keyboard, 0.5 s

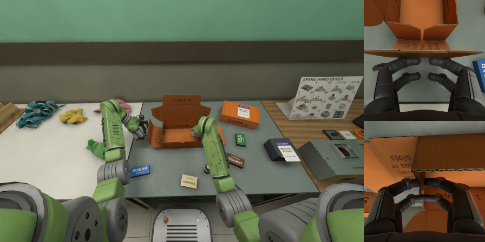R 110 653 451, -1 89 46, -100 0 -3, 0, tips 18 -9 129, 18 6 129, -18 6 129, -18 -5 128. L -208 631 430, 54 84 -2, 3 -4 -100, 14, tips 18 15 131, 18 -15 130, -18 -15 131, -18 15 130. Base. Head 0 50. Camera 702, 0 76 65, 100 0 0

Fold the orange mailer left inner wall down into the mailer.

L> d72 r14 w3 k1 e1 l4 x1 index 0 1 0
